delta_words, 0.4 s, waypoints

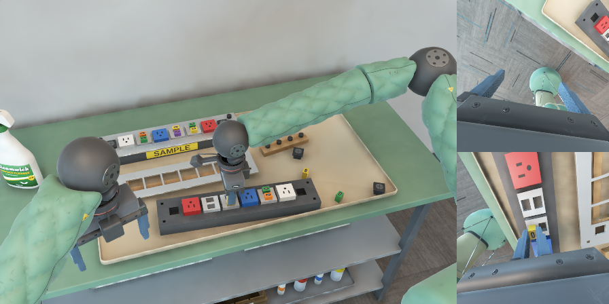R 14 923 769, 0 100 0, -20 0 98, 14. L -199 691 459, 0 100 0, 83 0 55, 110. Camera 1004, 1 70 71, 100 -1 0

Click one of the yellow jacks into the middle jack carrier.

R down 11 tipaway 0 close 14 L right 0 tipaway 0
